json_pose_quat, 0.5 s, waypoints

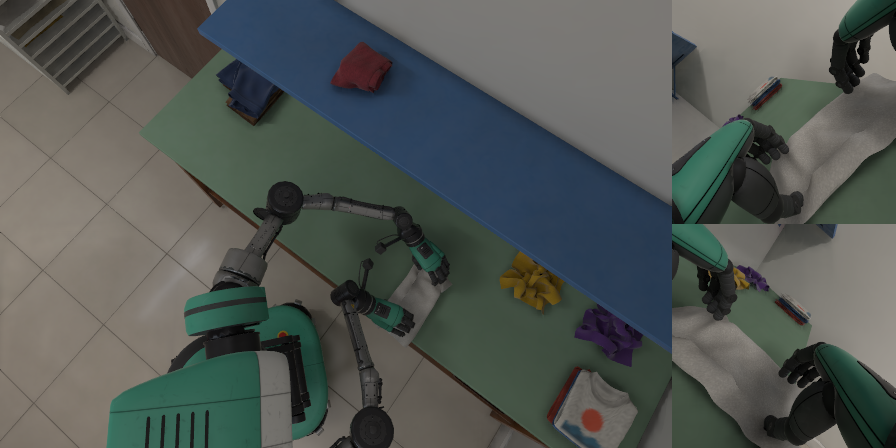R 499 119 30, 31 -21 -93, 76 -53 37, 50, tips 15 14 125, 21 80 125, 4 79 125, -12 80 122, -28 82 109. L 617 223 27, 18 -32 -93, -45 82 -37, 51, tips 15 -14 124, 21 -80 125, 4 -79 125, -13 -80 122, -27 -82 109. Base. Camera 312 106 1219, 5 27 -96, 98 -19 0
{"right": {"position": [0.499, 0.119, 0.030], "rotation": [0.168, 0.871, 0.453, 0.091], "gripper": 0.050, "thumb": [0.015, 0.014, 0.125], "index": [0.021, 0.080, 0.125], "middle": [0.004, 0.079, 0.125], "ring": [-0.012, 0.080, 0.122], "little": [-0.028, 0.082, 0.109]}, "left": {"position": [0.617, 0.223, 0.027], "rotation": [0.046, -0.243, 0.952, -0.182], "gripper": 0.051, "thumb": [0.015, -0.014, 0.124], "index": [0.021, -0.080, 0.125], "middle": [0.004, -0.079, 0.125], "ring": [-0.013, -0.080, 0.122], "little": [-0.027, -0.082, 0.109]}, "base": [0.000, 0.000, 0.000]}

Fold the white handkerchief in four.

{"right": {"position": [0.496, 0.122, 0.030], "thumb": [0.015, 0.014, 0.124]}, "left": {"position": [0.614, 0.227, 0.027], "rotation": [0.045, -0.242, 0.952, -0.183], "thumb": [0.015, -0.014, 0.125], "ring": [-0.013, -0.081, 0.122], "little": [-0.028, -0.082, 0.110]}}
